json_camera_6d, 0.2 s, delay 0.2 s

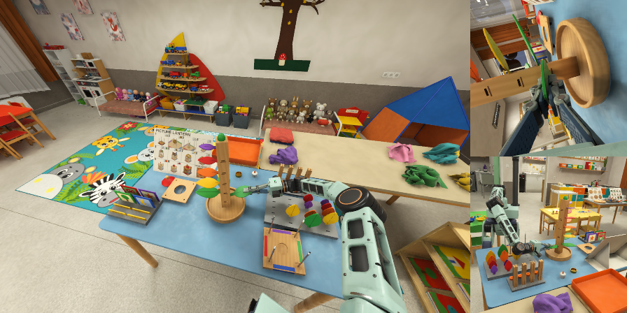R 63 185 838, -98 16 14, 21 72 66, 3. Base. Camera 794, 0 -77 -64
{"arm": {"position": [0.063, 0.185, 0.838], "rotation": [-0.003, -0.674, 0.739, 0.213, 0.721, 0.659], "gripper": 0.003}, "base": [0.000, 0.000, 0.000]}

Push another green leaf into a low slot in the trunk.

{"arm": {"position": [0.048, 0.190, 0.839], "rotation": [-0.003, -0.674, 0.739, 0.214, 0.721, 0.659], "gripper": 0.000}, "base": [0.000, 0.000, 0.000]}
